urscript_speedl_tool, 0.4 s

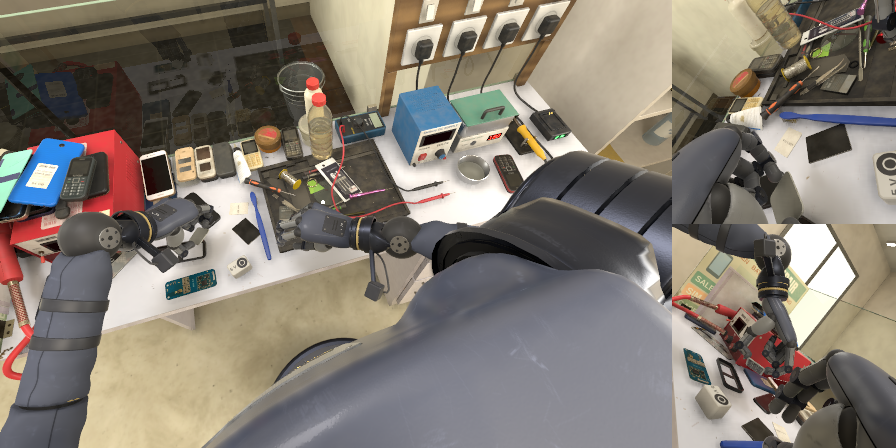R -90 575 260, -63 77 14, -75 -64 16, 18, tips 15 30 124, 24 63 125, 7 63 125, -10 40 66, -22 39 59. L -284 596 283, 1 100 3, -43 3 -90, 20, tips 17 -22 107, 17 -70 108, 6 -44 68, -10 -41 60, -22 -40 55. Base. Head -35 62. Camera 661, 0 89 46, 100 0 0

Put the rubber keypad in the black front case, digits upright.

speedl(in_tool([0.000, 0.000, 0.000, 0.00, 0.00, 0.00]), a=5) # right
rq_move(206) # right
set_thumb([0.000, 0.000, 0.000]) # right
set_index([0.000, 0.000, 0.000]) # right
set_middle([0.000, 0.000, 0.000]) # right
set_ring([0.000, 0.000, 0.000]) # right
set_little([0.000, 0.000, 0.000]) # right
speedl(in_tool([-0.013, 0.006, -0.007, -0.05, 0.10, -0.17]), a=5) # left
rq_move(209) # left
set_thumb([0.000, 0.000, 0.000]) # left
set_index([0.000, 0.000, 0.000]) # left
set_middle([0.000, 0.000, 0.000]) # left
set_ring([0.000, 0.000, 0.000]) # left
set_little([0.000, 0.000, 0.000]) # left
set_base([0.000, 0.000, 0.000])
set_head([0.00, 0.00])
